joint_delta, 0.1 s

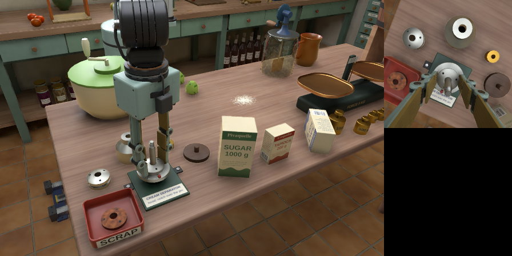R joints 16 51 84 0 45 -34, 890 -250 69, -1 0 -100, -31 95 0, 56. Torso joints 149. Camera 1420 -435 555, -72 40 -57, 48 88 2

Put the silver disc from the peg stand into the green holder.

R500501502499495501517
